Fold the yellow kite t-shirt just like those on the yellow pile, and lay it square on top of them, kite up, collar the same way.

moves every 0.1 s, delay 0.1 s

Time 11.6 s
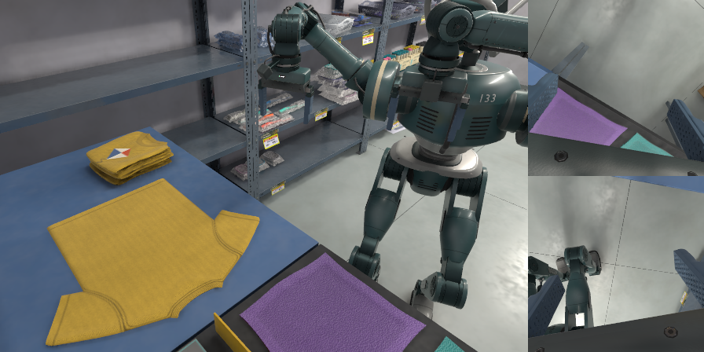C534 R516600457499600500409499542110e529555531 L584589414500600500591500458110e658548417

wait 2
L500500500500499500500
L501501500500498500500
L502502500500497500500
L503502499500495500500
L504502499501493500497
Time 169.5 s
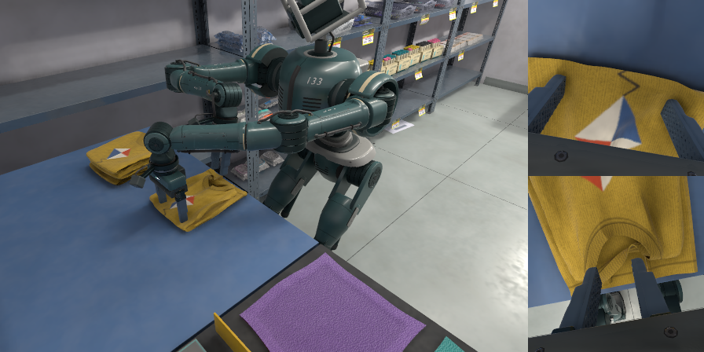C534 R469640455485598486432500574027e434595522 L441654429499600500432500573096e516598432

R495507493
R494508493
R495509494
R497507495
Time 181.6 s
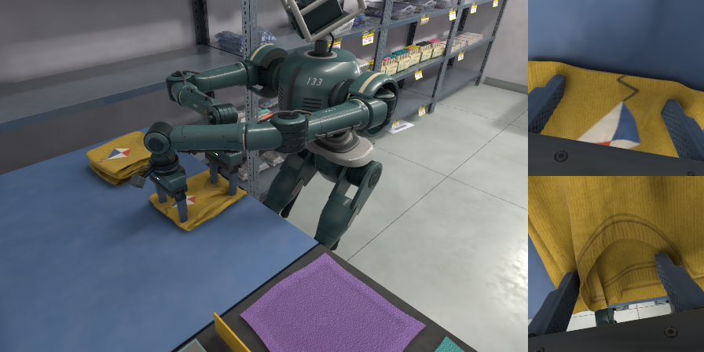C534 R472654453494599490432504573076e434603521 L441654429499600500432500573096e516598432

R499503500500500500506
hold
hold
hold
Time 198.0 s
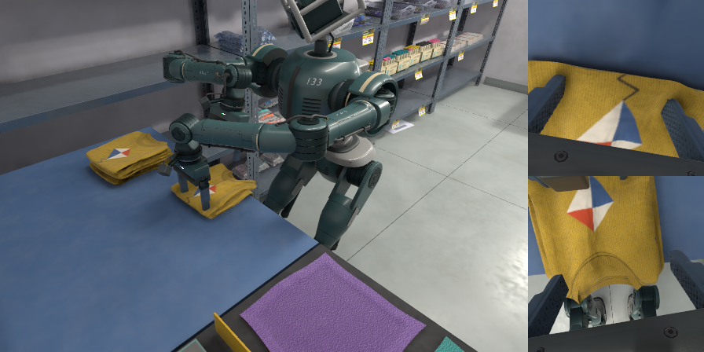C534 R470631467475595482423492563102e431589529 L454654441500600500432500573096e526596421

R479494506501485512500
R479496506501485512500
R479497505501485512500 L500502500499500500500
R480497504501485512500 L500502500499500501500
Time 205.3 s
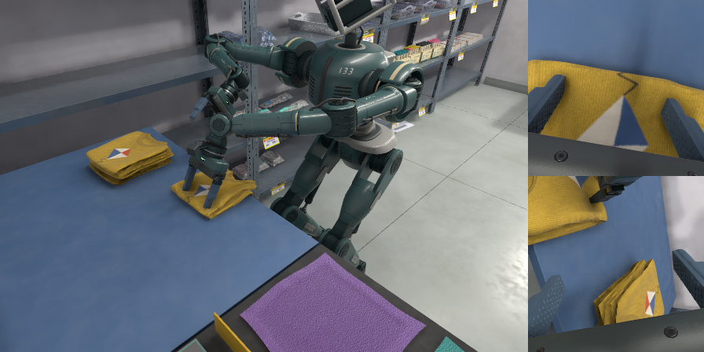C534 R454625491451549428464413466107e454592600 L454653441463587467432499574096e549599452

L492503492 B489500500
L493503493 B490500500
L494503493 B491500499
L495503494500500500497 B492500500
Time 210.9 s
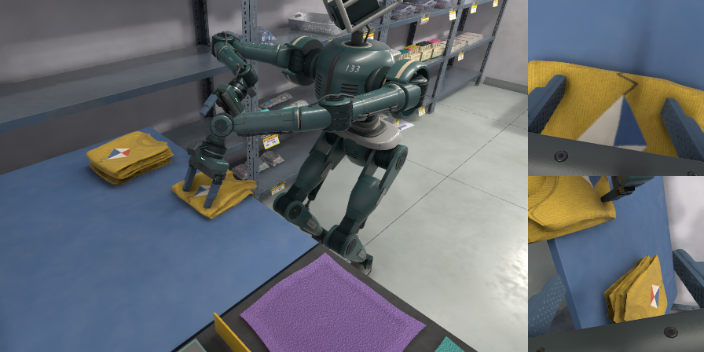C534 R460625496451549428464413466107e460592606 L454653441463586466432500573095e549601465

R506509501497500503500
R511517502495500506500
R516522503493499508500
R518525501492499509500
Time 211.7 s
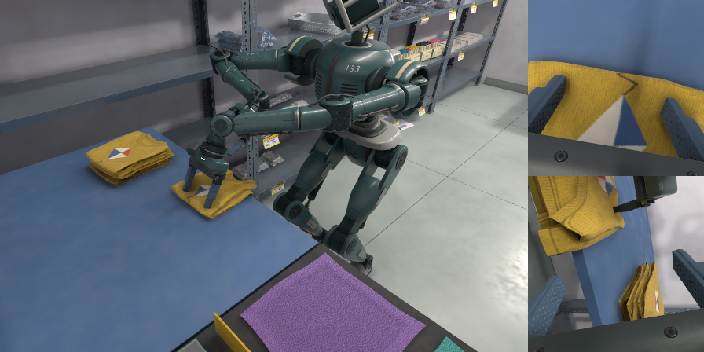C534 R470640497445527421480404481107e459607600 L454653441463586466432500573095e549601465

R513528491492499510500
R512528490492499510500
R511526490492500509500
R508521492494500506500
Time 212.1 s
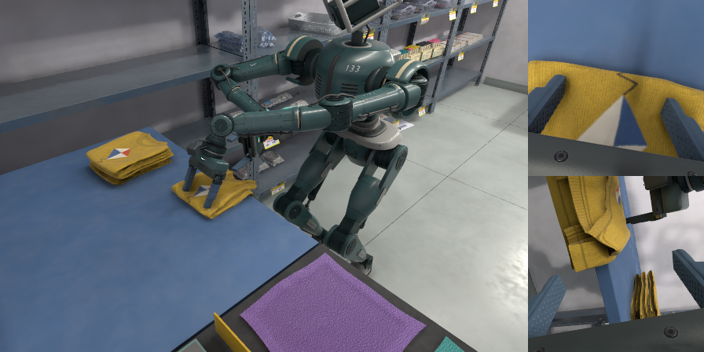C534 R475651493443510418493400493107e460620591 L454653441463586466432500573095e549601465

R505514494496500504500
R502506496e502504492
hold
hold
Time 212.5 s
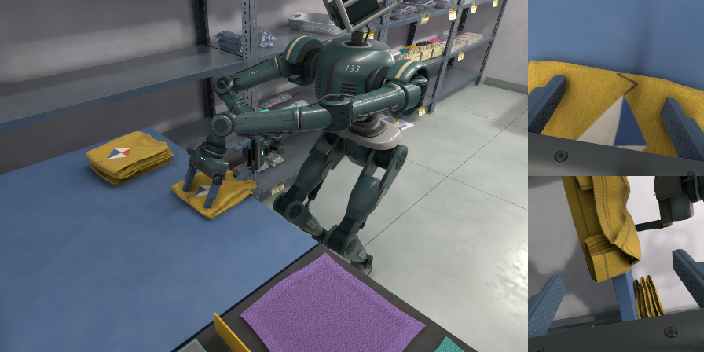C534 R478658491442500418500400500107e463627586 L454653441463586466432500573095e549601465

L499504500
hold
L500503500
hold
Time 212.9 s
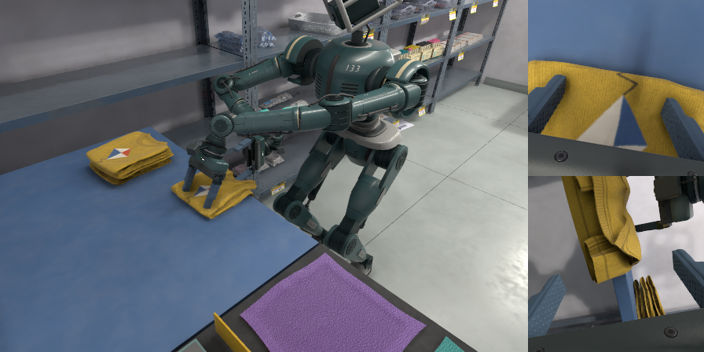C534 R478658491442500418500400500107e463627585 L454653441463586466432500573095e549601465

L500504499
hold
L500503500
L500504500
R499501499
R495501495
R491501488500499501500
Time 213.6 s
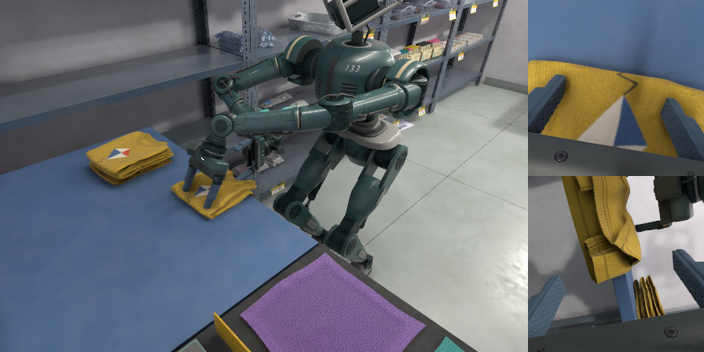C534 R478658491442500418500400500107e463627585 L454653441463586466432500573095e549601465

R486500480
R482500475500500500500
R480500473e500495484
R480500473e500493483
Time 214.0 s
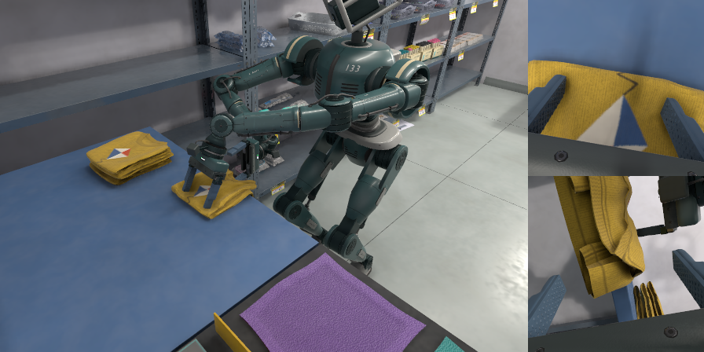C534 R472658483443500418500400500107e463626582 L454653441463586466432500573095e549601465

R483500476
R486500480
R491499487
R495497493
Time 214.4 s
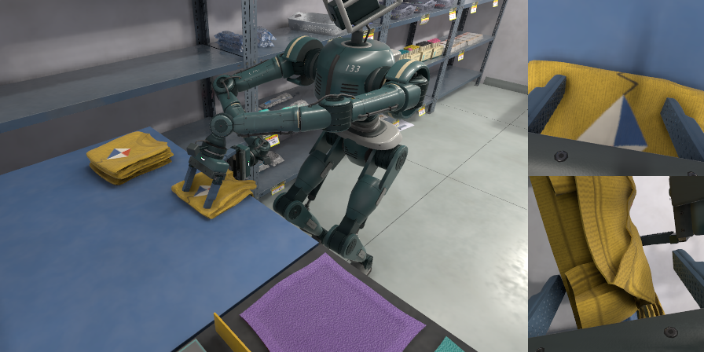C534 R465658473443500418500400500107e463625576 L454653441463586466432500573095e549601465

R498496499
R501495502
R504494505
R505494507
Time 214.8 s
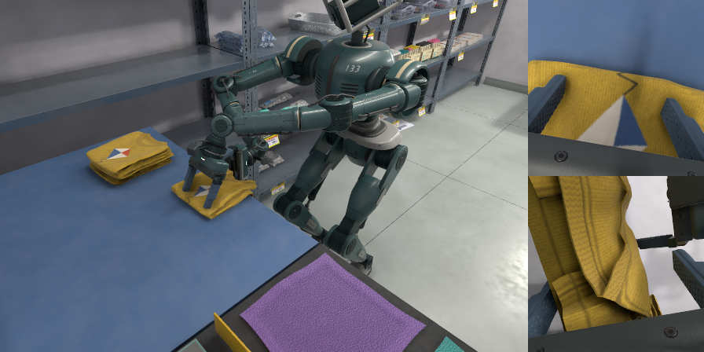C534 R464656472443500418500400500107e463624576 L454653441463586466432500573095e549601465

R507494509
R508494509
R508495508
R507496506
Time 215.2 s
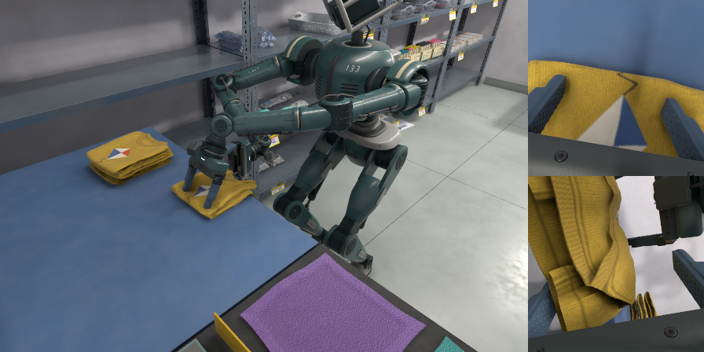C534 R467653475443500418500400500107e463623578 L454653441463586466432500573095e549601465

R505497504e498495501
R503497503e499496500
hold
hold
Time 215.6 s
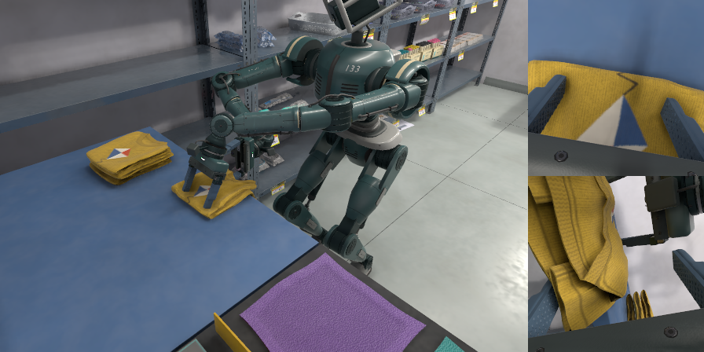C534 R470651477443500418500400500107e462622579 L454653441463586466432500573095e549601465

hold
R499500500500500500489
hold
hold
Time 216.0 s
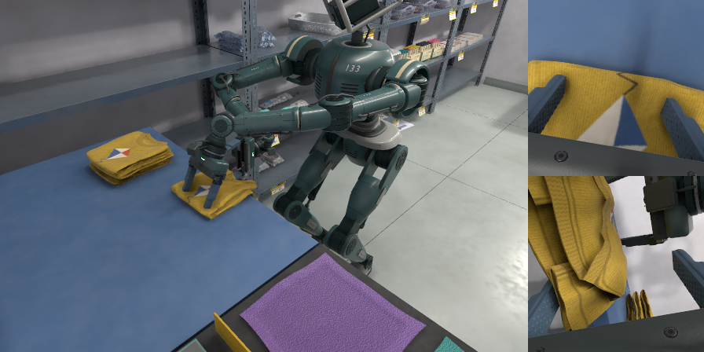C534 R470651478443500418500400500103e462622579 L454653441463586466432500573095e549601465

R500500499
R500500499500500500484
hold
hold
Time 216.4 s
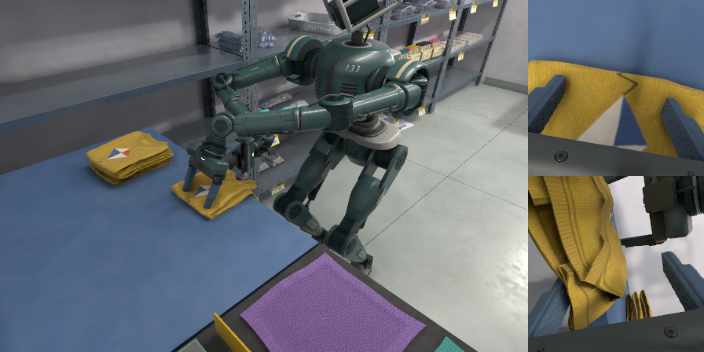C534 R470651478443500418500400500083e462622579 L454653441463586466432500573095e549601465

hold
R500501500500500500486
hold
hold
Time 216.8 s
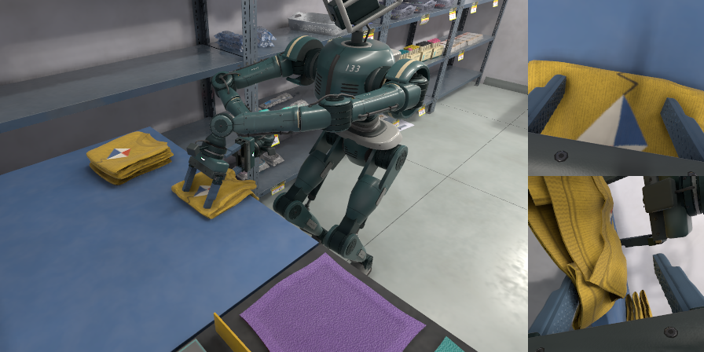C534 R470651478443500418500400500068e462622579 L454653441463586466432500573095e549601465

R499501500
R499501500500500500490
R499502500
hold
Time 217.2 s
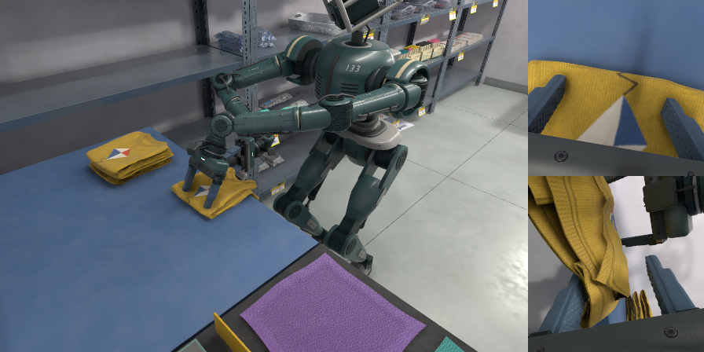C534 R470651478443500418500400500056e462622579 L454653441463586466432500573095e549601465

hold
hold
R500500499500500499490
R500499499500500499480
R500499499
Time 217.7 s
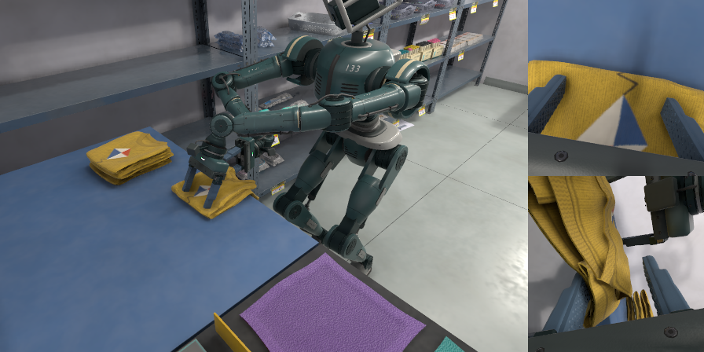C534 R470651478443500418500400500048e462622579 L454653441463586466432500573095e549601465

R499499499501500500487
R498499498
R498499498
hold
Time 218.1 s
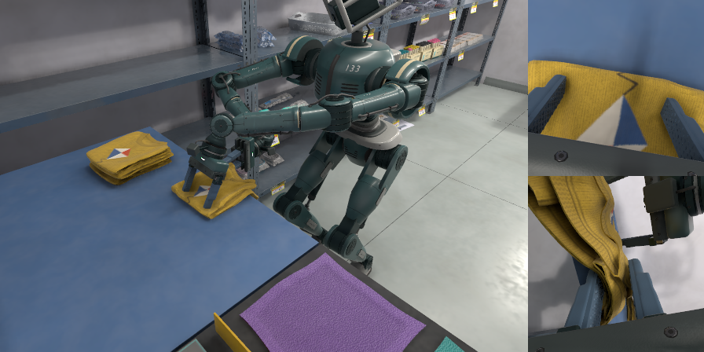C534 R469651477443501418500400499026e462622579 L454653441463586466432500573095e549601465

hold
R500500500500500500490
R499500499
hold
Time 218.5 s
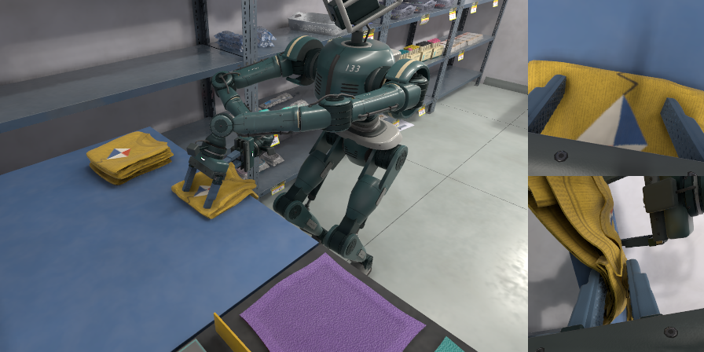C534 R469651477443501418500400499018e462621579 L454653441463586466432500573095e549601465

hold
R500501500500500500492
hold
R500502500
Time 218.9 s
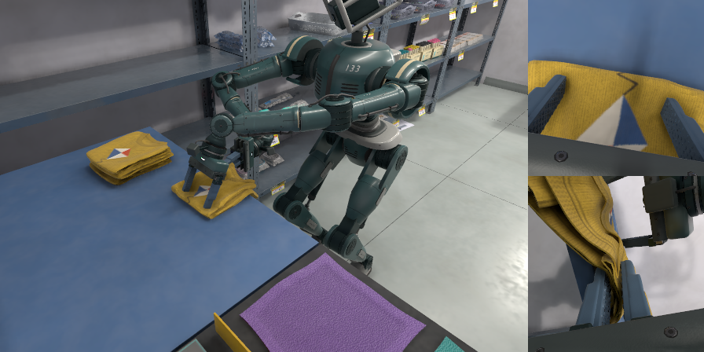C534 R469651477443501418500400500008e462621579 L454653441463586466432500573095e549601465

hold
hold
R499501500
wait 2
R500501499
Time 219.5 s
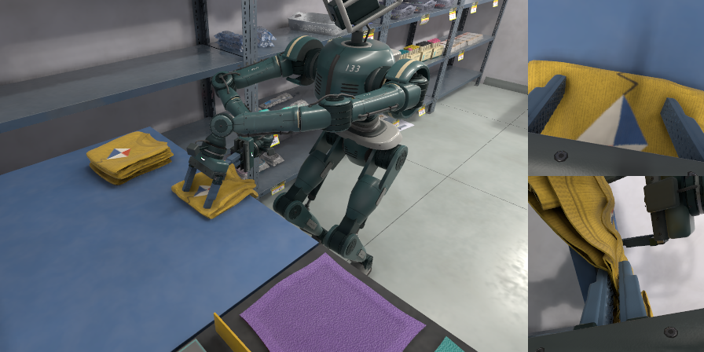C534 R469651477443501418500400499008e462622579 L454653441463586466432500573095e549601465

hold
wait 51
Re500500500 Le498495503
L500503500500500499514
L500502500
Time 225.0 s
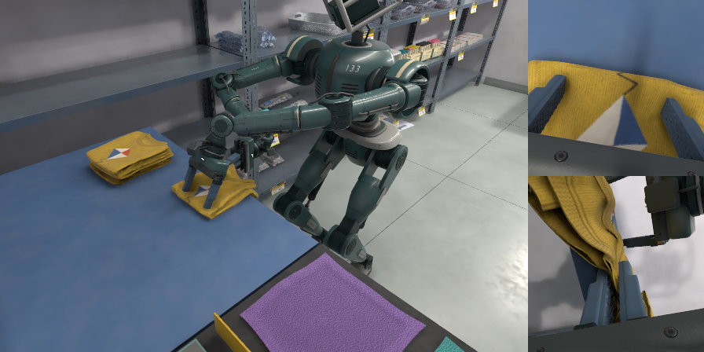C534 R469651477443501418500400499008e462622579 L454653440463586466432500573095e549600465

L501501500
L502498501
L502494501500499499500
L503490501
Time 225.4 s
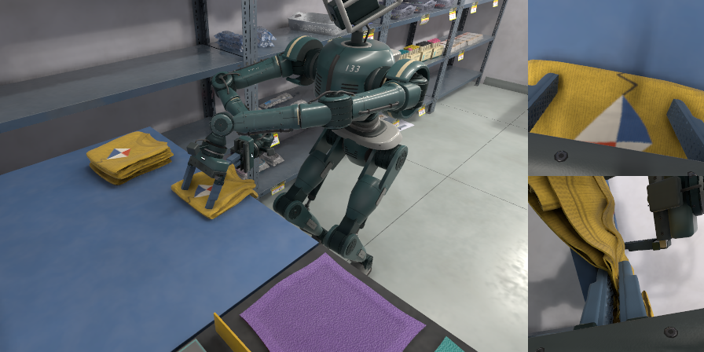C534 R469651477443501418500400499008e462622579 L454652441464587466432500573109e549599465

L503486502499499500500
L504483501
L505482501
L506482502
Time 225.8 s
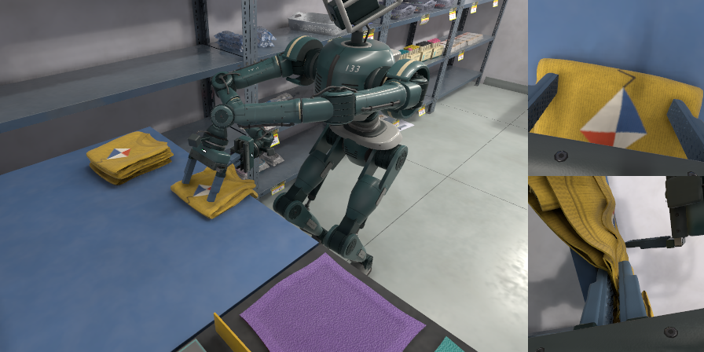C534 R469651477443501418500400499008e462622579 L456646441464586464431501572109e550596464

L507485504
L508491504501502500500
L508497506502504501500
L508500506503505501500
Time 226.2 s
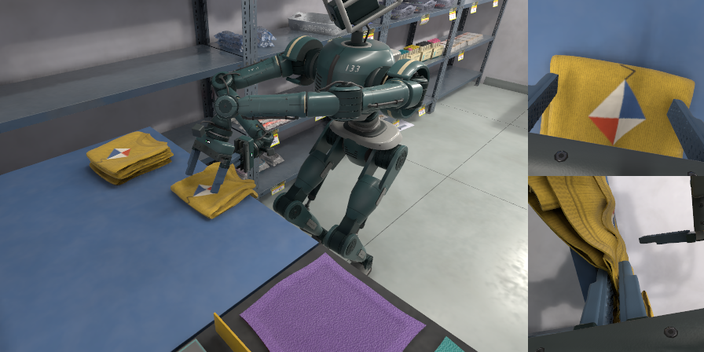C534 R469651477443501418500400499008e462622579 L459641443464587466432500573109e553591460

L508501507504505502500
L509501508506506503500
L509500508507507504500
L509499508508508506500
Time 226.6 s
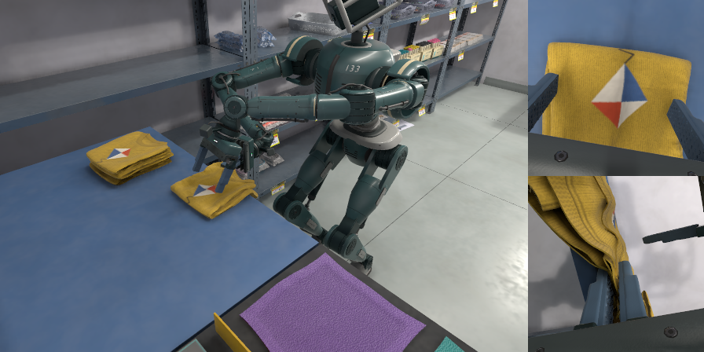C534 R469651477443501418500400499008e462622579 L462641446458587475438493578109e560590453

L509497509508507507500
L510495510508507508500
L511492512509507509500
L513491512510507510500
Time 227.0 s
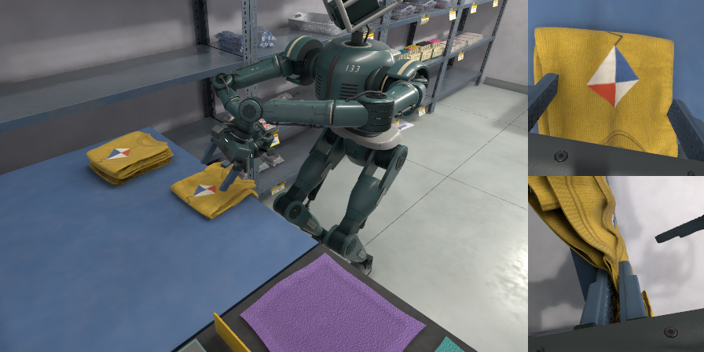C534 R469651477443501418500400499008e462622579 L466639450446584489449478583109e569592445

L513489513510507510500
L513488514510507510500
L514487515510506510500
L516486514510506511500
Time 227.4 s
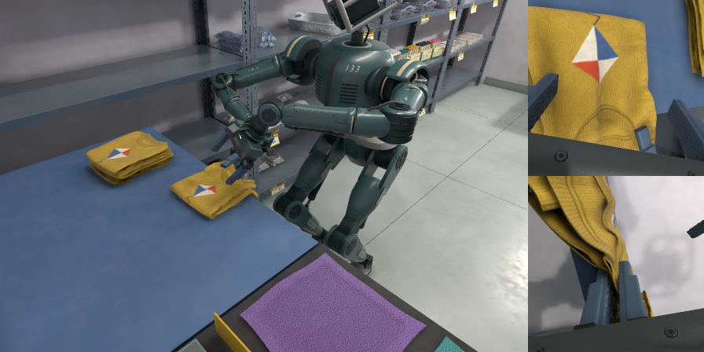C534 R469651477443501418500400499008e462622579 L472635456434575507462459583109e581595438

L517486515510505511500
L519489515511505510500
L520491515512504510500
L523493514513503510500
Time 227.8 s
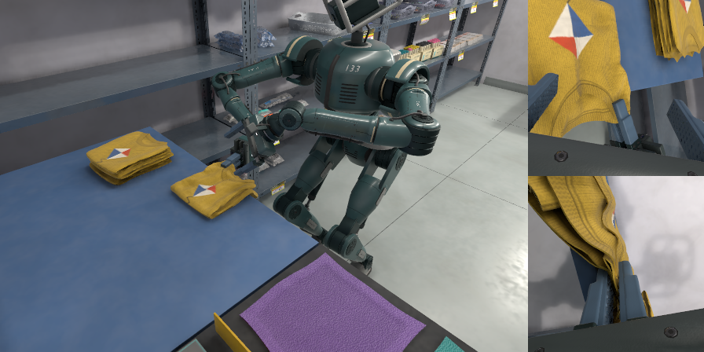C534 R469651477443501418500400499008e462622579 L479629462424561522475442578109e593600433

L525495513514502510500
L526496512515501511500
L526496512516500511500e535515498
L524495511516499510500
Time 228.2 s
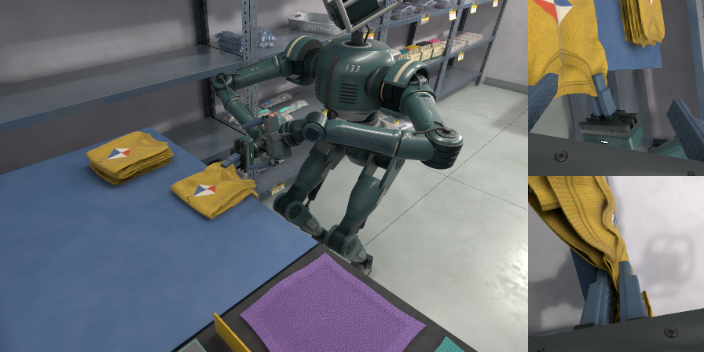C534 R469651477443501418500400499008e462622579 L490627467416543534487424564109e607608431

L522494510516497510500
L519493509516496510500
L515493509515495510500
L509493509514496509500e511498501
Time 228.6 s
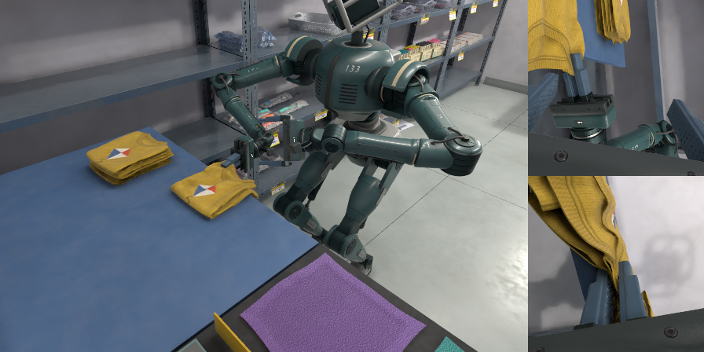C534 R469651477443501418500400499008e462622579 L499624471410521537497411545109e620613432

L506493510513497508500e504483498
L504496506513495507500e499480498
L503501504513493506500
L503507502514491505500
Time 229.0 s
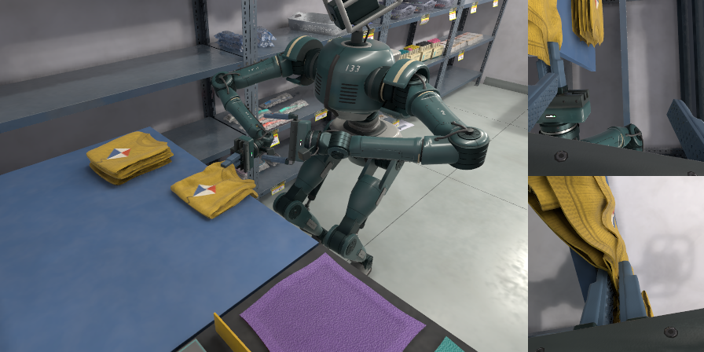C534 R469651477443501418500400499008e462622579 L501622474406504533506404527109e623608431

L504510501514491504500
L505515498514490502500
L506518495513489500500
L506520491512487499500
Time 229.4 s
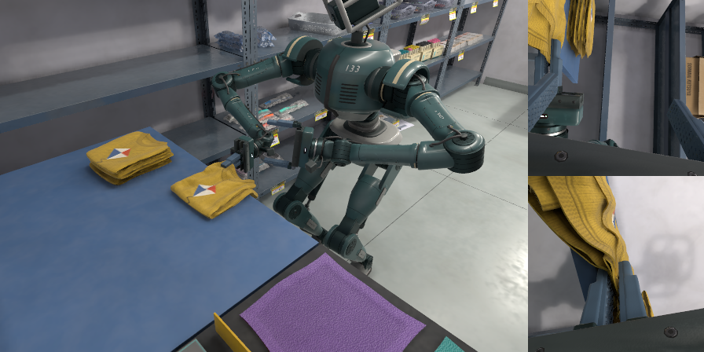C534 R469651477443501418500400499008e462622579 L503627474402494519508401508109e622611432

L507519488511486499500
L507519484509485499500e499509501
L506517482507485499500e497508501
L505514480504485500500e497508501
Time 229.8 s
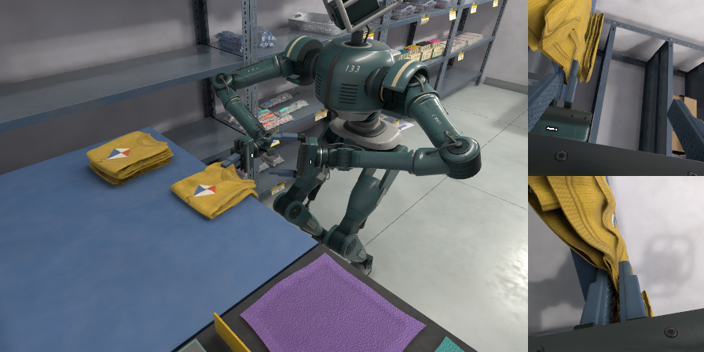C534 R469651477443501418500400499008e462622579 L506635468400494498506400495109e622615432

L504512479503485500500e495509502
L502513482502485499500e491509501
L500516487502486498500
L498518493501487497500
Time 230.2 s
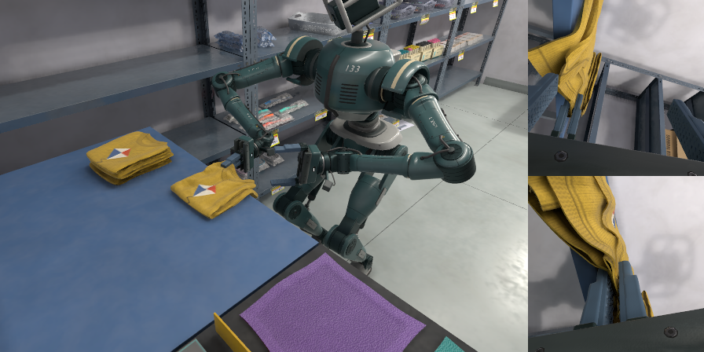C534 R469651477443501418500400499008e462622579 L507641461403495476507401492109e620619433

L497519497501488497500
L495519501500490497500
L494519505499491497500
L493518507498492497500
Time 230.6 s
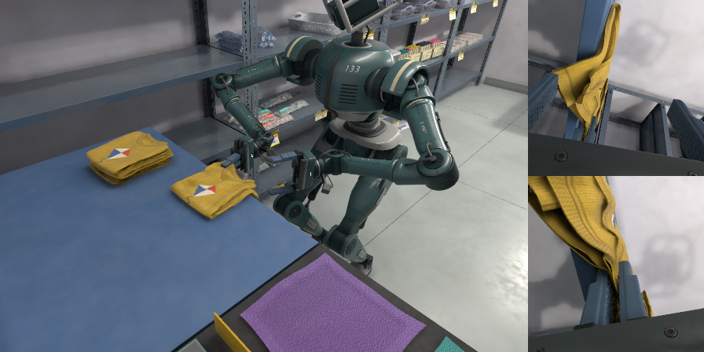C534 R469651477443501418500400499008e462622579 L506649460408500461504400492109e612625434

L494516508497493497500
L494512507497495498500e480510507
L495509507497496498500
L496507505497496499500
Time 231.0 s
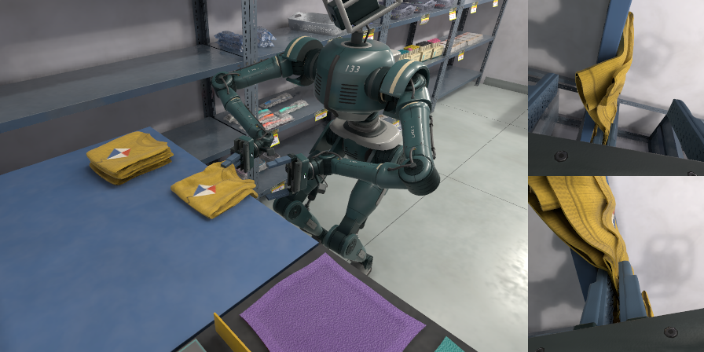C534 R469651477443501418500400499008e462622579 L503655463412501452501400496109e603632437

L497505505497497499500
L498503503
L498502502499499500500
hold
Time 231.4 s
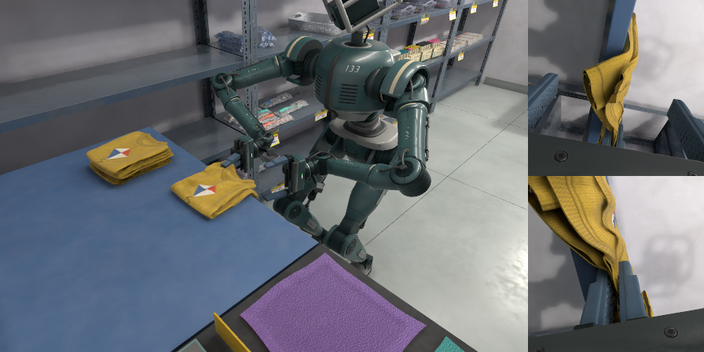C534 R469651477443501418500400499008e462622579 L502657464414501449500400499109e598635439

hold
hold
L494500497
L487500493499500500500
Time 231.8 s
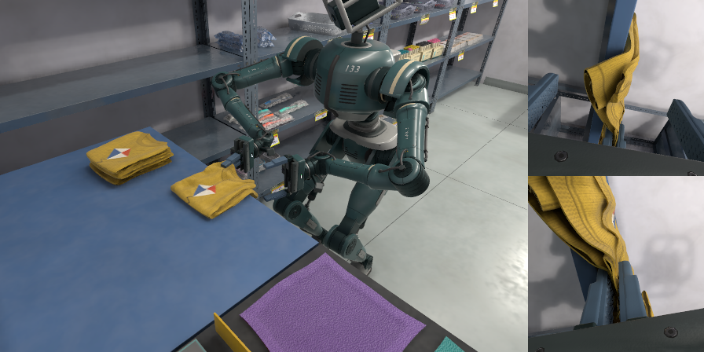C534 R469651477443501418500400499008e462622579 L502658465414500449500400500109e598635440

L479499488
L474499485
L471499484e486493501
L472499485e485492501
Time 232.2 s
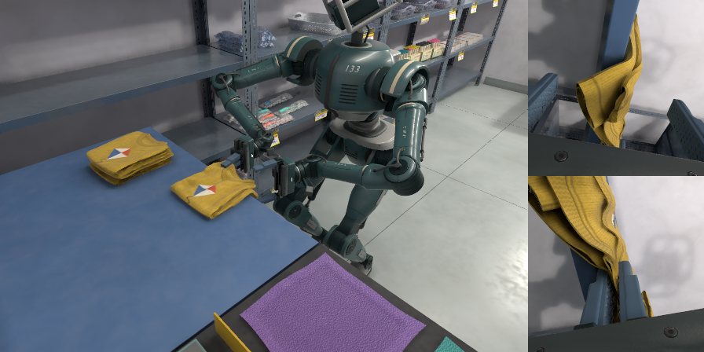C534 R469651477443501418500400499008e462622579 L492657459414500449500400501109e595634440

L479497488
L486495491
L494493497
L500492502
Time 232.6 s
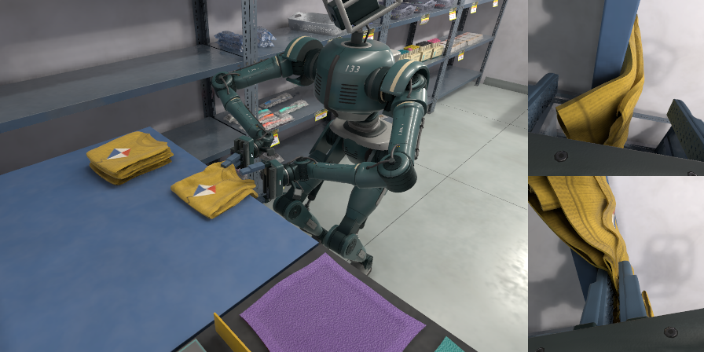C534 R469651477443501418500400499008e462622579 L484656454414500449500400501109e590632441

L504492505
L506493505
L506493506
L506494506500500500494
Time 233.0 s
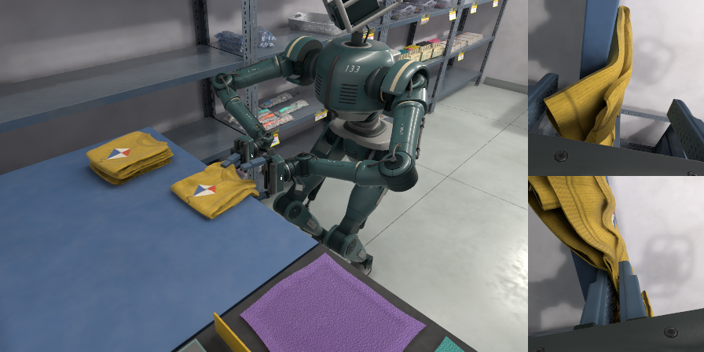C534 R469651477443501418500400499008e462622579 L486653456414500449500400500109e590631440

L505495505
L503496503
hold
hold
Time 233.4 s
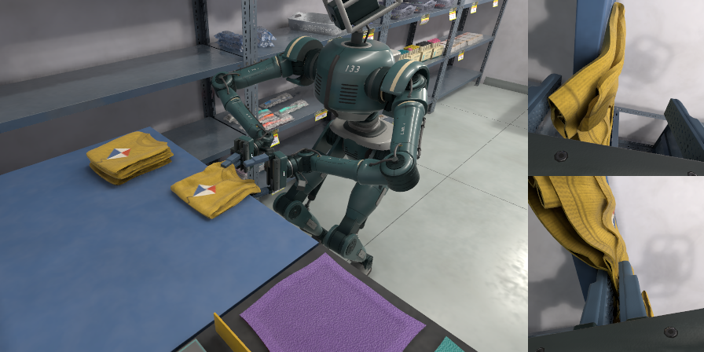C534 R469651477443501418500400499008e462622579 L488650458414500449500400500103e591630440

hold
L500500500500500500486
hold
hold
hold
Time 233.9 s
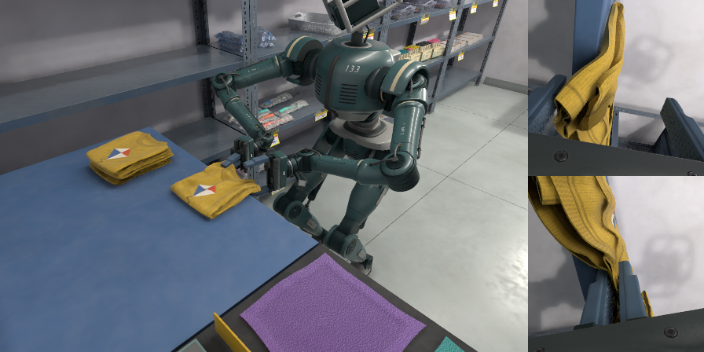C534 R469651477443501418500400499008e462622579 L488650458414500449500400500090e591630440

L500500500500500500486
L500501500
hold
hold
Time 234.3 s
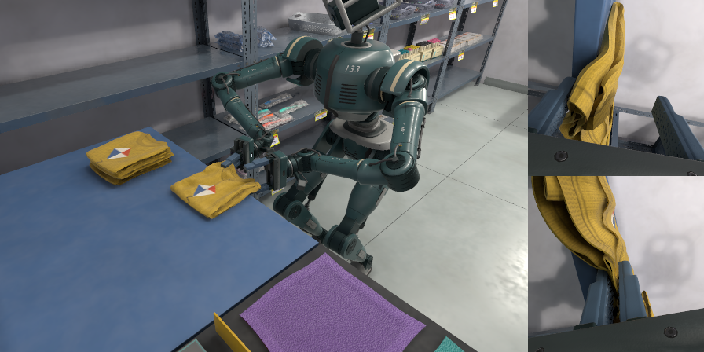C534 R469651477443501418500400499008e462622579 L488650458414500449500400500075e591630440

L500500500500500500486
L500501500
L500501500500500500481
hold
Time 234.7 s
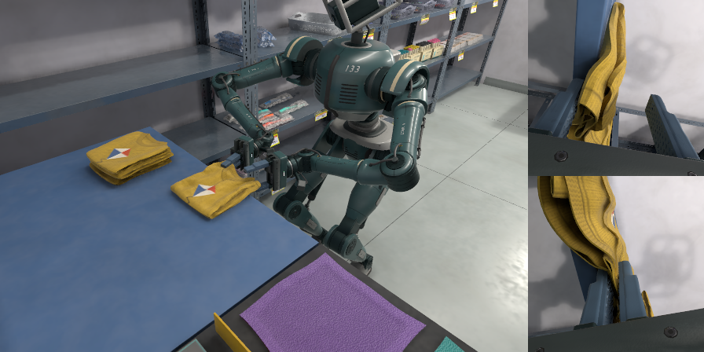C534 R469651477443501418500400499008e462622579 L488651458414500449500400500061e591631440

hold
hold
L500500500500500500488
L500499499
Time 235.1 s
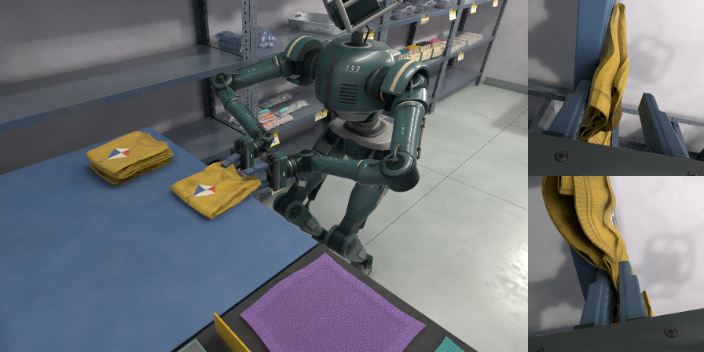C534 R469651477443501418500400499008e462622579 L488651458414500449500400500048e591631440

L499499499500500500486
L498499499
L498500500
hold
